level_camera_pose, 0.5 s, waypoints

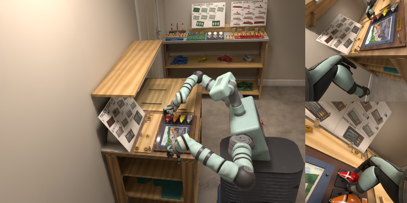R 4 1045 1453, -4 100 -4, -82 -1 58, 18, tips 13 18 104, 12 60 106, 6 38 54. L 13 975 981, 0 100 0, 69 0 -72, 41, tips 13 -2 104, 12 -76 105, 5 -37 62. Base. Camera 1085, -5 53 85, 100 10 0
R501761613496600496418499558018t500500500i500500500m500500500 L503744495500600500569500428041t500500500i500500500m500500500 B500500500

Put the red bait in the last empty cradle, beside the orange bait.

R501761613496600496418499558023t500497500i500503500 L503744495500600500569500428042t500501500
